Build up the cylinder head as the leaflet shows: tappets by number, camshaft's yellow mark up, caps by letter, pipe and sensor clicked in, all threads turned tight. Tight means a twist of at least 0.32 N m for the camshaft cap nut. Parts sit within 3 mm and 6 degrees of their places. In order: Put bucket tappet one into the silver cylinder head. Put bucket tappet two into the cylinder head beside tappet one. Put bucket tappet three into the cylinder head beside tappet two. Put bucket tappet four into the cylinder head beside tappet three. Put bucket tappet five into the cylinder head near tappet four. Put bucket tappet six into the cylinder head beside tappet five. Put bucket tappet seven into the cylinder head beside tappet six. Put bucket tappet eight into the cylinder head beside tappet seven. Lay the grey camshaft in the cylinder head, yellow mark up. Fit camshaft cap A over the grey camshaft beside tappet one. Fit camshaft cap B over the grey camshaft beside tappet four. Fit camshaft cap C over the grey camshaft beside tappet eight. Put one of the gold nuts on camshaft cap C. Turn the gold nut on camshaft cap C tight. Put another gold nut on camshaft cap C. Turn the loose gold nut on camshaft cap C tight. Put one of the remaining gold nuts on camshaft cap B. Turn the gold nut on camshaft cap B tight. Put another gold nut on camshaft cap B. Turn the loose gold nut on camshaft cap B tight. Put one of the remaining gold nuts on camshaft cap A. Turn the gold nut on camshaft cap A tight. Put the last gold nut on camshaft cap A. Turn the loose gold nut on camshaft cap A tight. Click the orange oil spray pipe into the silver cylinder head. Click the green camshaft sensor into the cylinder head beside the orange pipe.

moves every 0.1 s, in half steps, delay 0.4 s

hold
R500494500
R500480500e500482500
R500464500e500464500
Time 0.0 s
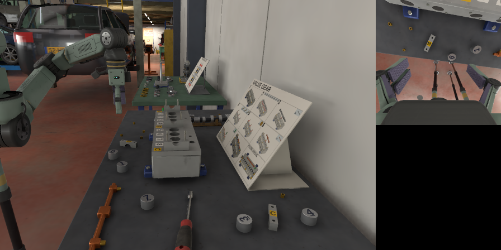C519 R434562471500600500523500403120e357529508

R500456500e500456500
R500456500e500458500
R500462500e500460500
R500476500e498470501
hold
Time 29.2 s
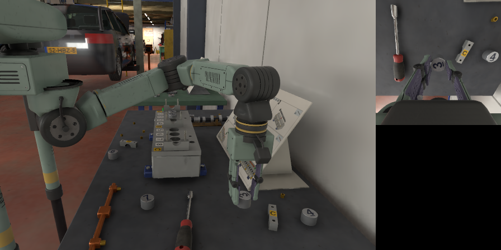C519 R529578371500600500600500509033e486524450

R456478611
R456480614
R455478616
R455478616
R454480614
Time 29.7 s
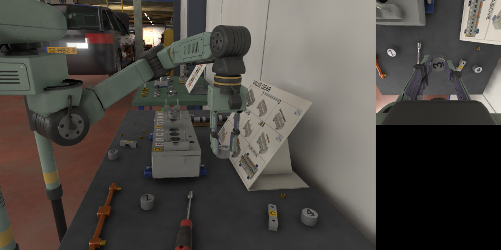C519 R519561396501600500600499509033e468518469

R454480614e396494539
R456480611e398490529
R455478612e397486518
R456478611e404486510
R456478614e411492506
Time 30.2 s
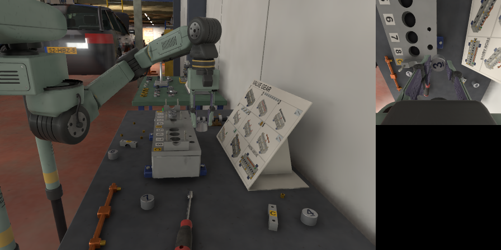C519 R506555427501600500600499509033e443523486

R456482611e416490499
R456494614e423500500
R460514605e430500496
R467552587e438512498
R476580562e455536508
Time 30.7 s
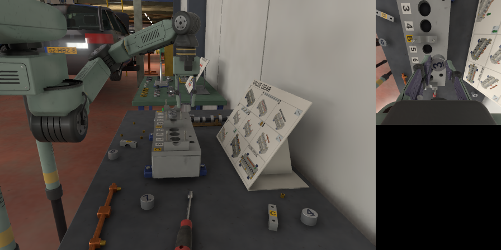C519 R494549458500600500600500509033e416520491

R487578532e474542511
R496558509e486530507
R498530501
R500508500
hold
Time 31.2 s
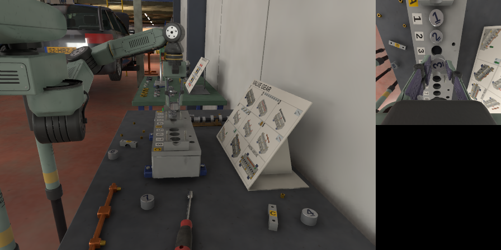C519 R484558484500600500600500509033e398523491

hold
R499508498
R497516499
R498522501
R500522500
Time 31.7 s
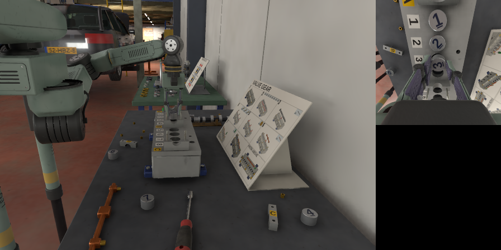C519 R483566485500600500600500509033e396528493

hold
R500502500
hold
hold
R500500500500502500512
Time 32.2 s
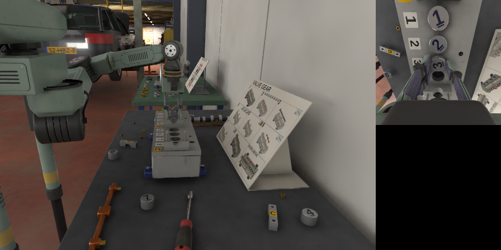C519 R483571485500600500600500509033e395530493

hold
R500500500500500500500
hold
hold
hold
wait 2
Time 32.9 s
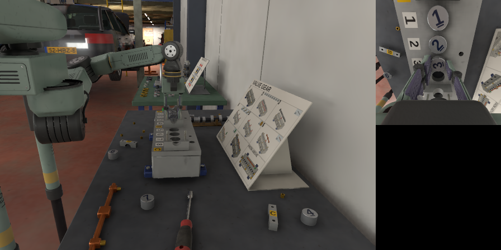C519 R483571485500600500600500508033e395530493

hold
hold
R501474497
R505446493
R519422476
R532418458
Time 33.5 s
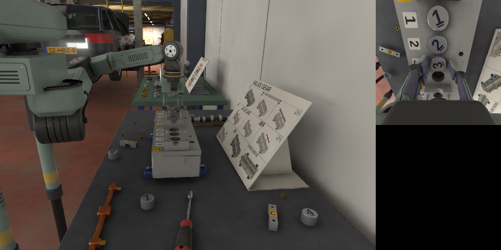C519 R483571485500600500600500509046e395530493

R552438435
R566470418
R573496410e588484495
R572512408500500500503
R572518406
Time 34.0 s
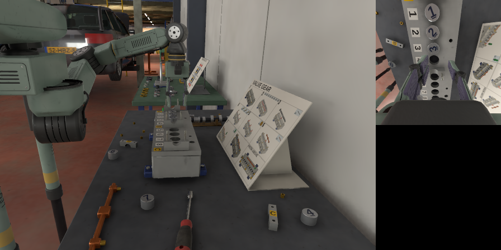C519 R488554478500600500600500509045e401522491

R573518407
R571516411
R572516408
R573518410e592504465
R574518409e602524462
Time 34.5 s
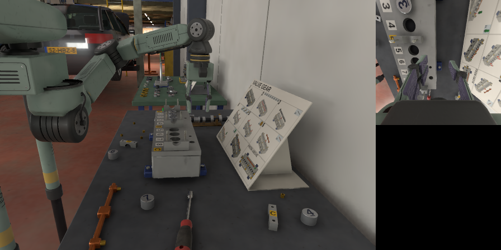C519 R508555453499600501600501509049e425515488

R573518407e600524454
R572518408
R573518407
R573520407499500498503
R573520410
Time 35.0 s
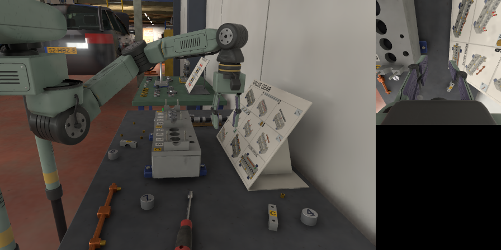C519 R528559428499600501600501509048e453516478

R573518410
R573516410
R574518409
R572528413
R569540416
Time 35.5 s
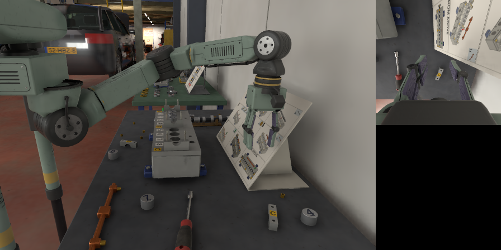C519 R548564402499600500600501509051e477518459

R556562435
R540582452
R523578475
R510560493
R504532503
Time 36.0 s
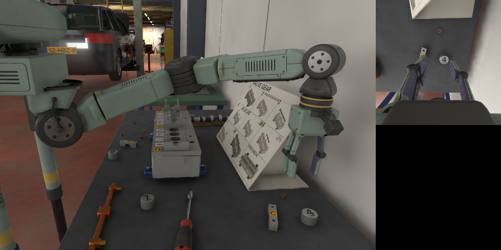C519 R567572378499600500600501509051e494524432

hold
hold
R500500500
R500502500
R502516499
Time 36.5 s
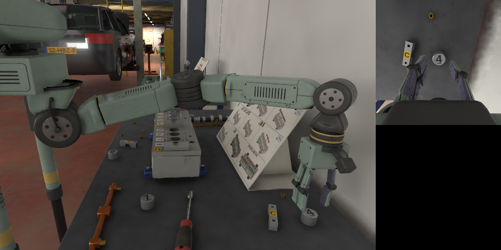C519 R571587373500600500600500509052e498533425

R503532501
R502536499
R500532500
R500520500
hold
hold
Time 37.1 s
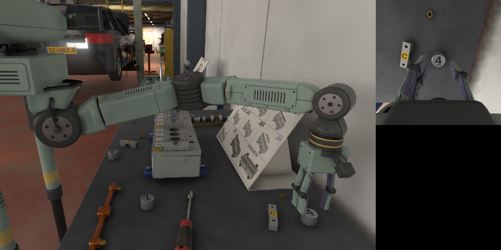C519 R571591373500600500600500509051e498535425

R500498500500500500476
hold
hold
hold
hold
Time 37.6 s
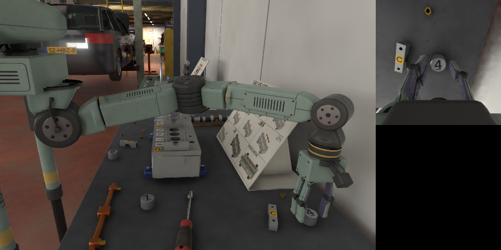C519 R571595373500600500600500509051e499537426

hold
hold
R500500500500500500493
R500500500500500500504
hold
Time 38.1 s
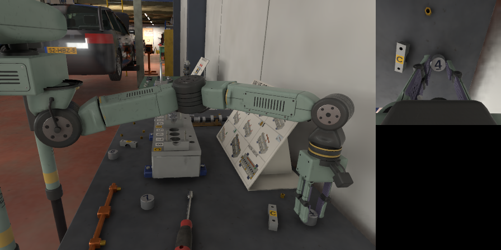C519 R571595373500600500600500509034e499537426

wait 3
R500474500
R500444500
R497412504
R494392505
R484388517
R473390530
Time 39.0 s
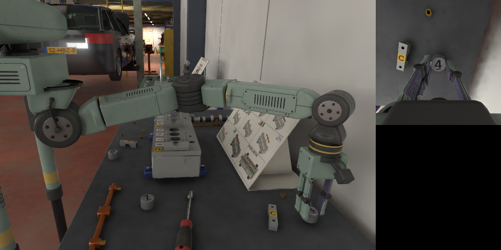C519 R572591373500600500600500509033e498536426

R460406548
R447418562
R434440577
R428462583
R425478589
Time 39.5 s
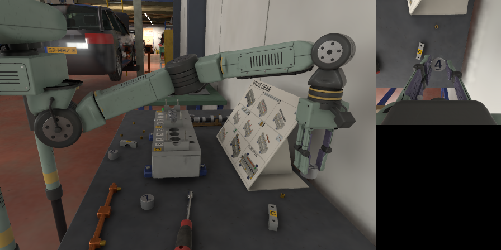C519 R567563378500600500600500509033e495523426

R421486591
R422490593
R423492590
R421494591
R421494591
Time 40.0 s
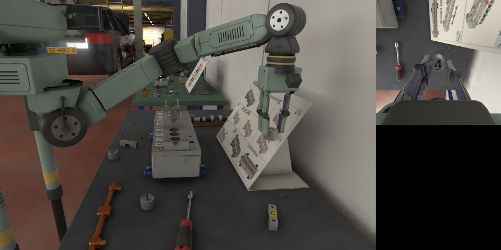C519 R548550400501600500600499509033e481513450

R420494594e406502567
R422494593
R422492593
R422492593
R423494590
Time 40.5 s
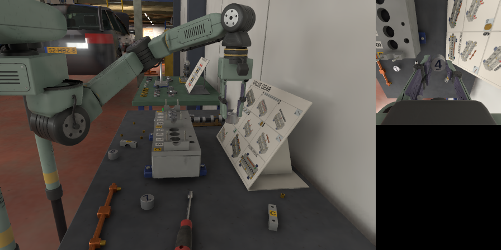C519 R527548425501600500600499509033e458512473

R421494591
R422492593
R422496593e391500512
R425510589e392500505
R430530582e399508501
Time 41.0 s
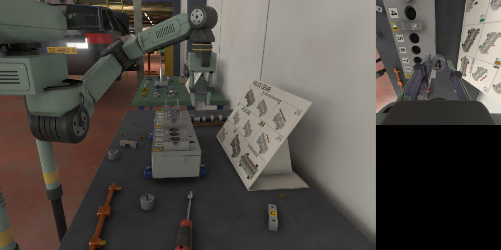C519 R505546449500600500600500509033e432516487

R456564554e424516501
R478592527e452532507
R493584508e474538511
R498560501
R500530500
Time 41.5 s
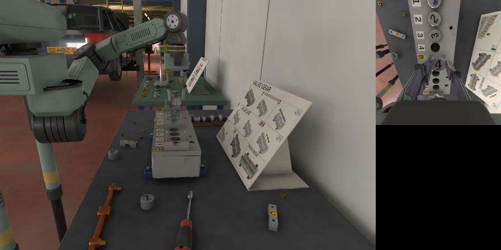C519 R485550473500600500600500509033e404519491

hold
hold
hold
hold
R499510498
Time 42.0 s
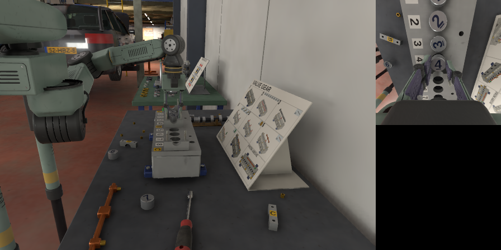C519 R484566475500600500600500509033e398526492

R499518498
R500522500
R500520500
R500512500
R500504500
hold
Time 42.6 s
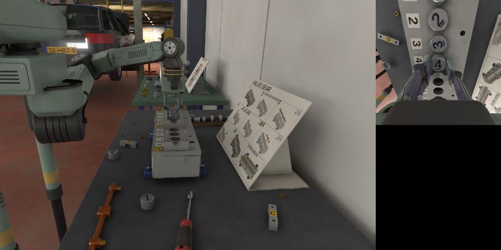C519 R484569474500600500600500509033e397527493

hold
R500500500500500500512
hold
hold
hold
hold
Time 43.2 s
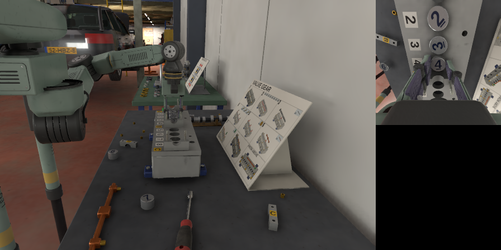C519 R484571475500600500600500509033e397529493

hold
R503472501
R509442500
R530424498
R552420495
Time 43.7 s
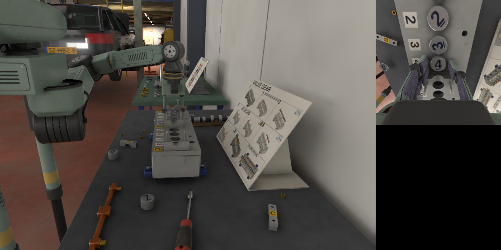C519 R484571475500600500600500509045e397529493

R559442496
R552472495
R531492499
hold
hold
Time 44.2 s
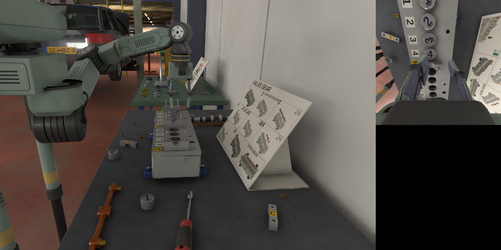C519 R492554474500600500600500509045e405521491

hold
hold
Re503512505
Re507524510
hold
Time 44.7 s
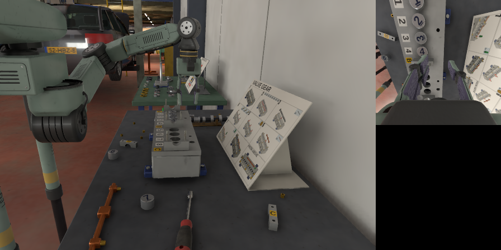C519 R497552474499600500600501509045e413518491

hold
hold
hold
B499503500
B497507500
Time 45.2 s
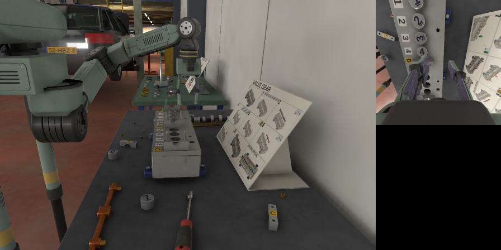C519 R497552474500600500600500509045e414521492

B495511500
B493515500
B491519500
B489523500
B488527500
B487530500
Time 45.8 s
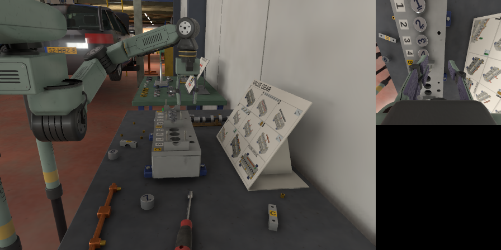C519 R496552476500600500600500509045e412521494

B486533500
B484535500
B483537500
B482539500
B482541500
